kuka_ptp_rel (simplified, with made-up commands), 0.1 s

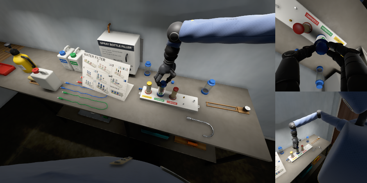R joints 96 20 -108 101 -73 3 47, 727 0 186, 0 0 -100, -55 83 1, 34, tips 0 -27 175, 15 29 178, -15 29 178. Torso joints 796. Base. Camera 130 17 824, 58 17 -80, 28 -96 0

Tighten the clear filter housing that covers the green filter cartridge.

PTP_REL {A1 -0.77, A2 0.39, A3 1.17, A4 0.05, A5 -0.95, A6 -0.67, A7 10.03}
GRIP(18.8)
